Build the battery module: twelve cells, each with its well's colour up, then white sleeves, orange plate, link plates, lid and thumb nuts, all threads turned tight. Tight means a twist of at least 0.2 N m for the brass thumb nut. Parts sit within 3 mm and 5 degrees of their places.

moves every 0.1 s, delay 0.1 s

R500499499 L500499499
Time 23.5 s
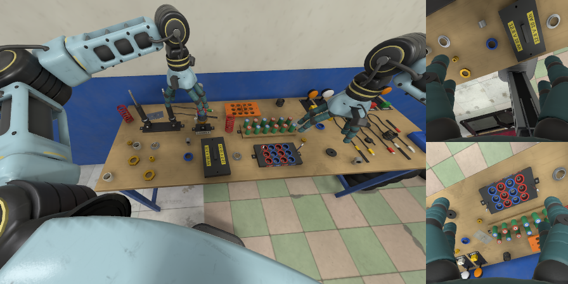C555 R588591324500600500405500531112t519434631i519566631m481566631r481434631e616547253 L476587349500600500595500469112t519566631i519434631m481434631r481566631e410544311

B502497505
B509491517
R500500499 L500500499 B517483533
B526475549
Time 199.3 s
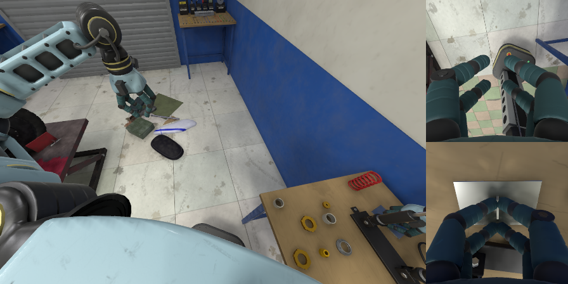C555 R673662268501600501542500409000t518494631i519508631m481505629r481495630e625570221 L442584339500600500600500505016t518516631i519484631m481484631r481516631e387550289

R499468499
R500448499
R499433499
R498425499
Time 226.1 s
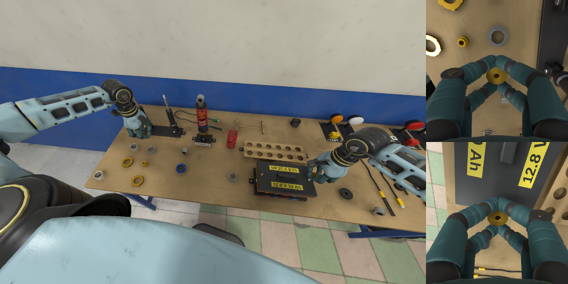C555 R597635303501600500489500599000t519498630i519505630m481504630r481498630e624568232 L428629346499600501518500598000t519504631i519493631m481495630r481506629e385557286

Rm500492496 L577500473500478499500e521497534
L576500473499478499500e527498538
L575500473499478499500e532499540
L575499474499478499500e537498542
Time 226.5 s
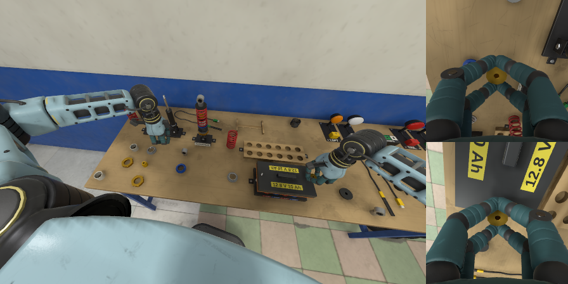C555 R597636303500600500488500599000t519498630i519505630m481504630r481498630e624568232 L451630339499600501495499600000t519504631i519493631m481495630r481506629e392556297

L575500474499478499500
L575500473500478499500
L575500473500478499500
L575499473500478499500
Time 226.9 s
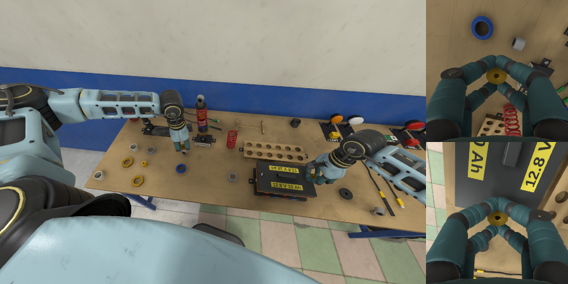C555 R597636303500600500488500599000t519498630i519505630m481504630r481498630e624568232 L474630332499600500472499596000t519504631i519493631m481495630r481506629e406556310

L576499474500478499500
L576500474500478499500
L576500474500478499500e570506523
L575500473499478499500e573506517
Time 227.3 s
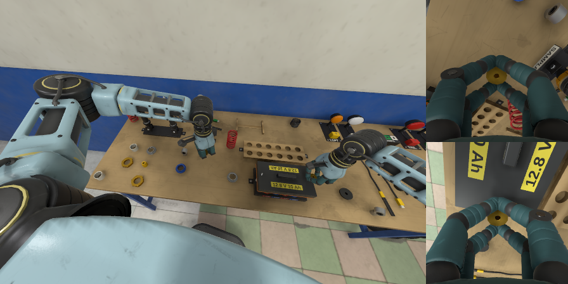C555 R597636302500600500488500599000t519498630i519505630m481504630r481498630e623568232 L497630325499600501451499587000t519504631i519493631m481495630r481506629e426558319

L575499473500478498500e574505511
L575499473500477498500e573505505
L575499473500478499500
L575499474500478499500
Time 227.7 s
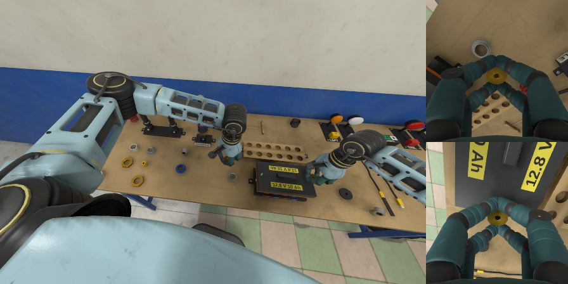C555 R597636302500600500488500599000t519498630i519505630m481504630r481498630e623568232 L520630317499600500432499573000t519504631i519493631m481495630r481506629e448560322

L574500474500478499500
L567504476500480498500
L557509479500483498500
L539515485500488499500
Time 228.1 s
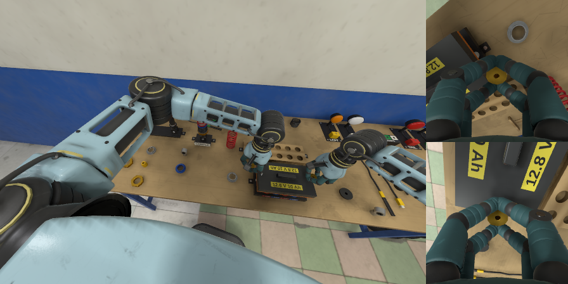C555 R597636302500600500488500599000t519498630i519505630m481504630r481498630e623568232 L539630311499600500419499558000t519504631i519493631m481495630r481506629e465561319

L523518491500493499500
Rr500509496 L510514496
hold
L500503499
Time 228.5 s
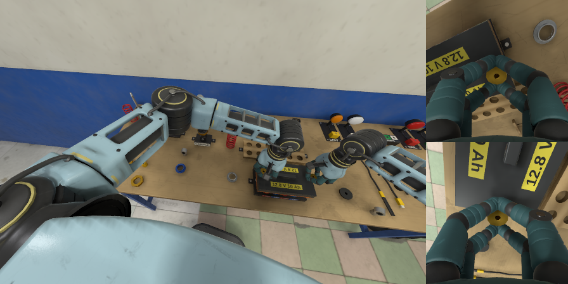C555 R596636303500600500488500599000t519498630i519505630m481504630r481498630e623568232 L549635307499600500413499549000t519504631i519493631m481495630r481506629e475565315

Ri500492496
Rt499505498r500508496
hold
hold
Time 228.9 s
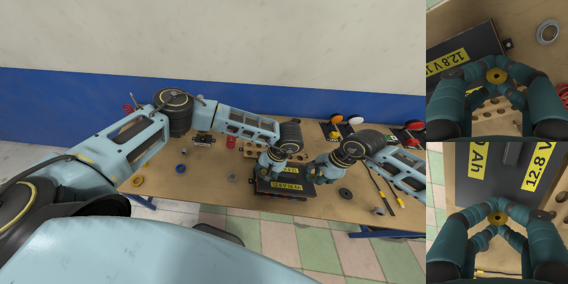C555 R597636302500600500488500599000t519498630i519505630m481504630r481498630e623568232 L550636307500600500413500549000t519504631i519493631m481495630r481506629e475565315

Rt500504498i500493497m500493497r500507496
L498500500
R498499500 L497500500
Rt499504498
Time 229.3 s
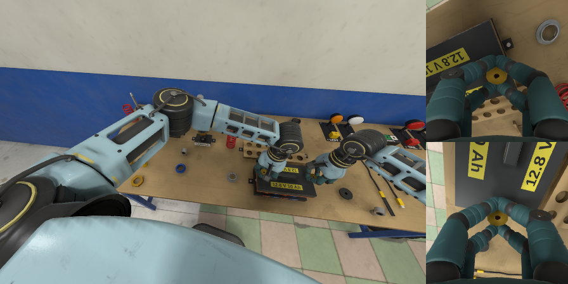C555 R597636302500600500488500599000t519498630i519505630m481504630r481498630e623568232 L550636307500600500413500549000t519504631i519493631m481495630r481506629e475565315

L497499500
hold
hold
Ri500492496r500508496
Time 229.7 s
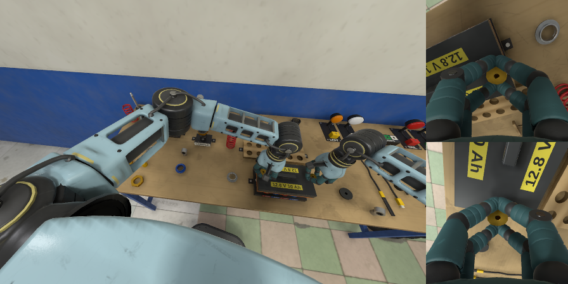C555 R596636303500600500488500599000t519498630i519505630m481504630r481498630e623568232 L549636308500600500413500549000t519504631i519493631m481495630r481506629e474565315

hold
L499500500
R498500498m500492496 L500501500
R497501498 L501502500
R497503498 L501503500
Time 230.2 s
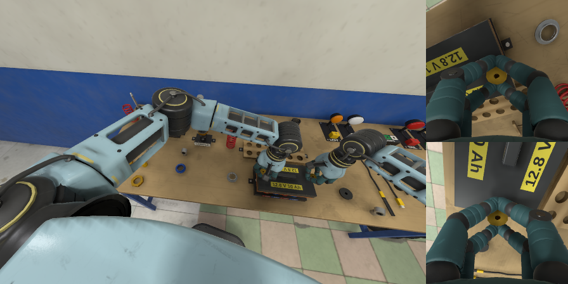C555 R596636303500600500488500599000t519498630i519505630m481504630r481498630e623568232 L549636308500600500413500549000t519504631i519493631m481495630r481506629e475565315

R498505498 L500504500
R498506499 L500505499
R498507499 L499505499
L499506499
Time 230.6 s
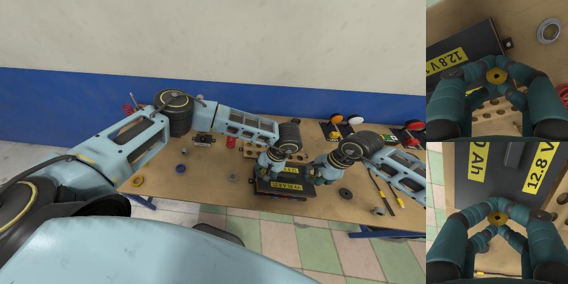C555 R596638302500600500488500599000t519498630i519505630m481504630r481498630e623569232 L550637308500600500413500549000t519504631i519493631m481495630r481506629e475566314

R499503499 L498506499
hold
Rt499506497i500490495m500490495r500511495
Rt499507496i500488494m500488494r500512494 L499500499
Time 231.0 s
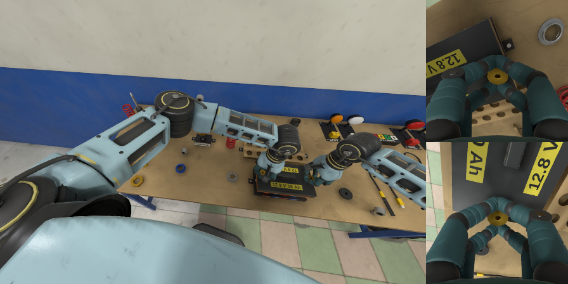C555 R596639302500600500488500599000t519498630i519504630m481504630r481498630e623569232 L550639308500600500413500549000t519502630i519495630m481495630r481506630e475567314

Rr500513493
hold
Rt500508496i500486493m500486493r500514492
R498499499500501500500
R498499499500507500500 L499500499500507500500
R498500499500516500500 L499500499500516500500
R498500499500535500500i500486493 L499500499500534500500
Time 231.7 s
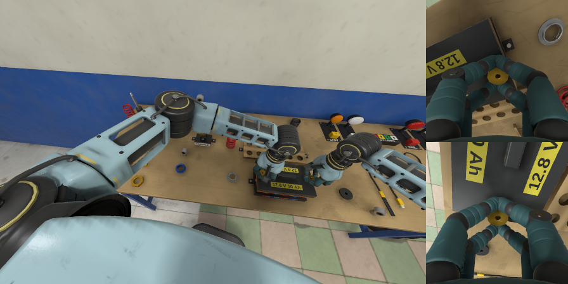C555 R596639302500600500491500600000t519498630i519505630m481505630r481498630e623569232 L550639308500600500414500552000t519502630i519495630m481495630r481506630e475567314

R498501499500553500500i500487493m500486493r500513493 L499500499500550499500
R498501499500568500500 L499500500500563499500
R498500499500575500500t499509496m500485492r500514492 L499500500500570500500
R498500499500578499500i500486493 L499501500500573500500
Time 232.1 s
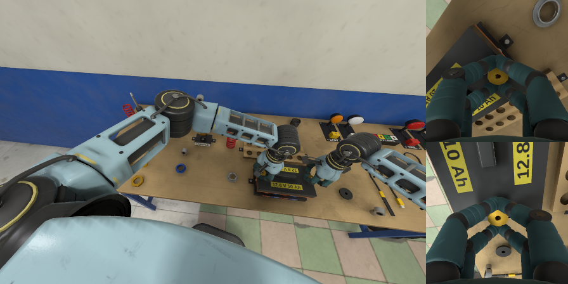C555 R596639302500600500543500590000t519498630i519505630m481505631r481498630e623570232 L550639308500600500450500587000t519502630i519495630m481496630r481507630e475566315

R499500499500579499500 L500500499500574500500
R499501499500580499500 L500500499500574500500
R499501499500580500500 L500500499501574499500
R499500499500580500500 L500500499501574499500
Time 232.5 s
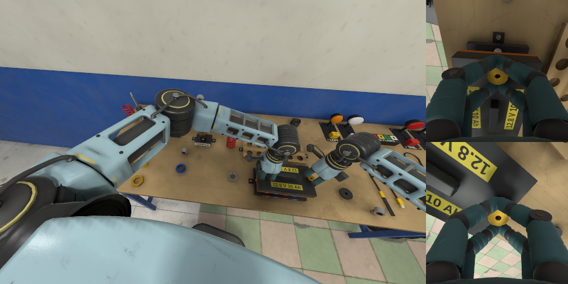C555 R596639302500600499595500530000t519498630i519505630m481505631r481499630e623572232 L550639308500600500525501597000t519502630i519495630m481496630r481507630e476565314

R499500498500580500500 L500500499500574499500
R499501498500580500500 L500500499500574500500
R499501498500580500500 L500500499500574500500
R499500498500580500500 L500500499501574500500
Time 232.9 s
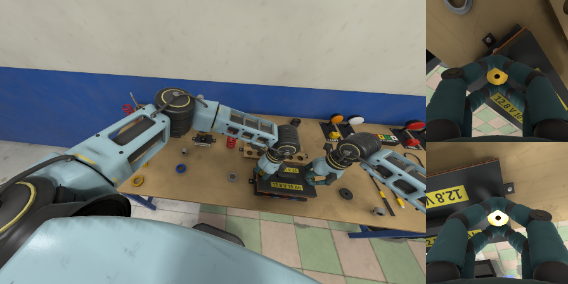C555 R596639302500600500586500450000t519498630i519505630m481506631r481499630e622573231 L550639308500600499585500552000t519501630i519494631m481495630r481507630e476565314

R499500498500580499500 L500500499501574499500
R499500497500580499500 L500500499500574499500
R499501497500580500500t499506496i500490495m500489494r500509495 L499500499500574500500
R498501497500580500500 L499500499500574500500
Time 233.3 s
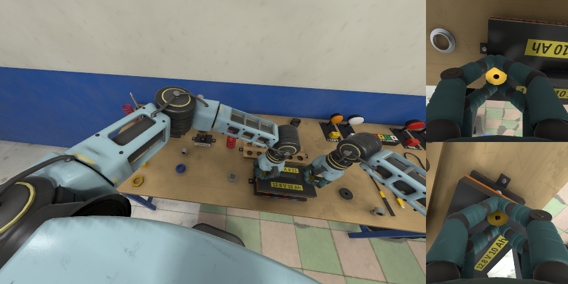C555 R596639302500600500521500402000t519497631i519505630m481505631r481498630e622575230 L550639308500600500597500477000t519501630i519492631m481495630r481507630e476564314

R498500498500579500500t499509496i500488494m500487494r500512494 L499500499500574500500
R498500498500579500500t499512495i500486493m500486493r500514493 L499500499500574500500
R499501499500579500500r500515492 L499500499500574500500
R499501499500580501500i500486492 L499500499500574499500
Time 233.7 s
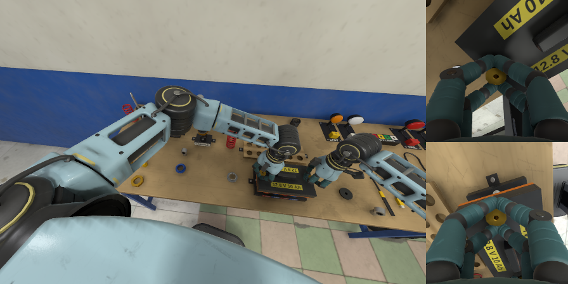C555 R596639302500600501442501419000t519495631i519505631m481504630r481498630e621576230 L550639308499600500553500415000t519502630i519491632m481495630r481507630e477564314

R499501499500580501500 L499500500500574499500
R499500498500580500500 L499500500500574499500
R499500498500580500500r500514492 L500500500500574500500
R499501498500580500500 L500501499500574500500
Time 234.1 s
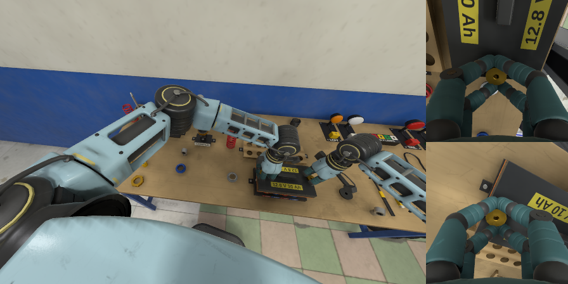C555 R596639302500600501401500488000t519495631i519506631m481505630r481498630e621578230 L550639308500600500479500402000t519502630i519492632m481496630r481507630e476563314

R499501498500579500500 L500500499500574500500
R499501498500569500500 L500500499500574500500
R499501498500557500500m500485492 L500500499500573500500
R498500498500538501500 L500500499500565499500
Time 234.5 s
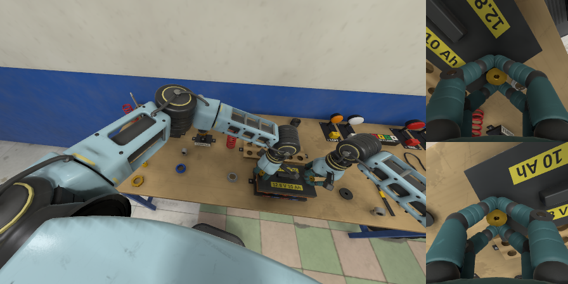C555 R596639302501600501422500562000t519495631i519506631m481506631r481499630e620580229 L550639308500600500416500445000t519502630i519492632m481496630r481507630e477563314

L500500499500554499500
L500500499500537499500
hold
hold
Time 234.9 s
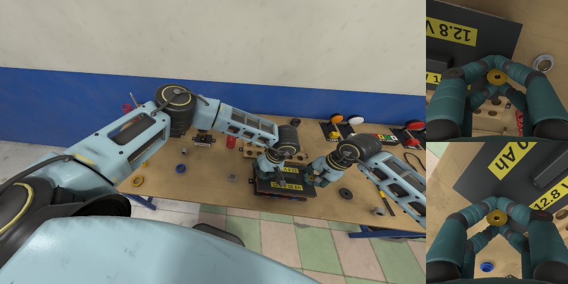C555 R596639302500600501439499580000t519496631i519506631m481506631r481499630e620581229 L550639308500600500400500497000t519501630i519494631m481496630r481507630e476563314

R498501498 L499500499500503500500
hold
hold
R498500497499499499500 L500500498500499500500
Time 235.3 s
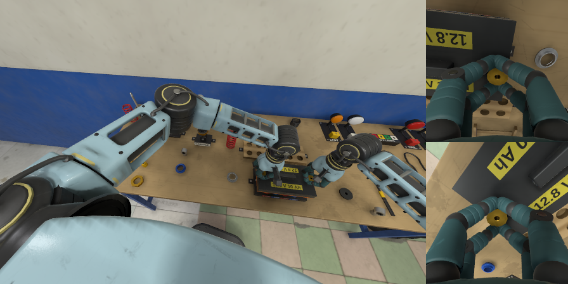C555 R596639302500600501440499580000t519496631i519506631m481506631r481499630e620581229 L550639308500600500400500502000t519501630i519494631m481496630r481507630e476563314

R497500497499497499500t500508496i500489494m500489494r500508495 L500500498500496500500t500496498i500511494m500509496r500490496
R497500497499487499500t500498498i500499498m500499498r500497499 L500500498500486500500t500505500i500501498m500499499r500499499
R497500497499474500500t499491500i500506500m500507500r500488501 L500499498500473500500t500512501i500493500m500491501r500506501
R497500497499457500500t499491500i500507501m500509501r500486502 L499499498500456500500t499512501i500490501m500491501r500507501
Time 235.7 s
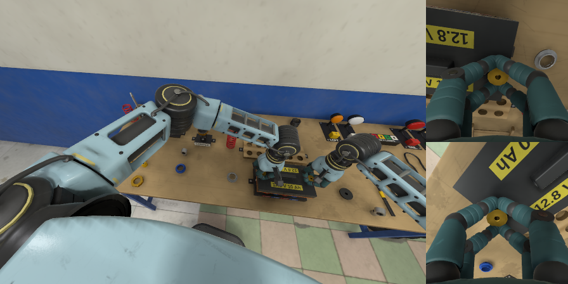C555 R596639302501600500432500573000t519493630i519508630m481506630r481497629e620581229 L550639308500600500400500491000t519506630i519494630m481493630r481508630e476563314

R497499497499443500500m500510501r500486502 L498499498500442500500t499511501r500507501
R498498498500433500500m500508501r500489502 L498498498500433500500t500505501r500505501
R499498499500428500500r500495501 L499498499500428500500t500501501r500504501
R500498500500427500500i500501500m500501500r500501500 L499499500500427500500r500501500
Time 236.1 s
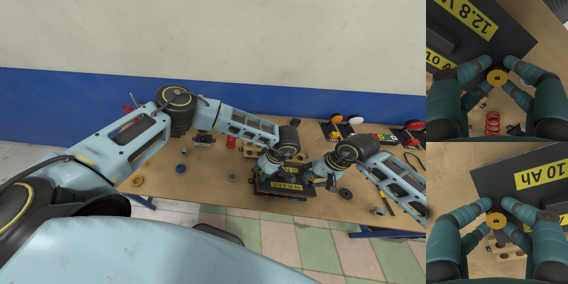C555 R596639302501600500402501519011t518486631i519513631m481516631r481483631e620579230 L550639308500600500425500434013t519515631i519486631m481486631r481515631e477563314

R499499500500427500500m500498500 L499499500500426500500i500501500r500499500
R499498499500426500500r500503500 L499499500500426500500i500501500
R498498499500426500500 L498498499500425500500
R499498499500426500500 L498499499500425500500
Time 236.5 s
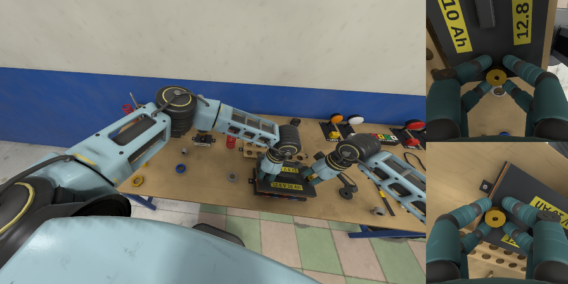C555 R596639302500600500412500453012t518486631i519514631m481515631r481485631e621578230 L550639308499600500484500401012t519515632i519486631m481486631r481514631e477564314

R499498499500426500500 L498499499500425500500
R499498500500426500500 L499499499500425500500
R499499499500426500500 L499499500500425500500
R499499500500426500500 L499499499500426500500
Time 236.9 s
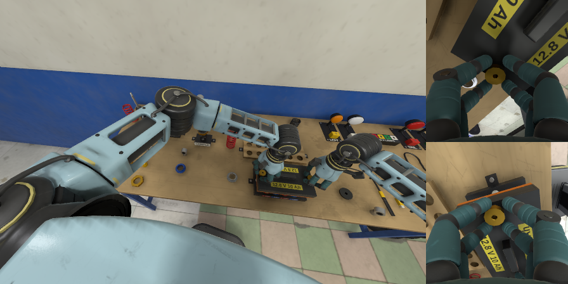C555 R596639302500600500479500402012t518486631i519514631m481514631r481486631e621577230 L550639308500600499566500425012t519515632i519486631m481486631r481514631e476564314

R499499499500426500500 L499500499500426500500
R499499499500427500500 L499500499500426500500
R498499499500427500500e502493502 L498500500500425500500
R498499499500426500500 L498499500500425500500
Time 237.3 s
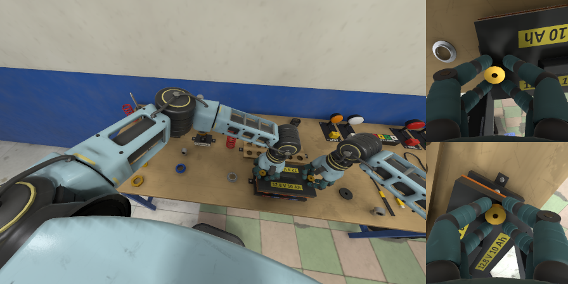C555 R596639302500600500554500416012t518486631i519514631m481514631r481486631e621575230 L550639308500600499600500493012t519515632i519486631m481486631r481514631e476565314

R499499499500426500500 L498499499500425500500
R499499499500426500500 L499499499500425500500
R499500499500426500500 L499499499500425500500
R499499499500426500500 L499499499500425500500
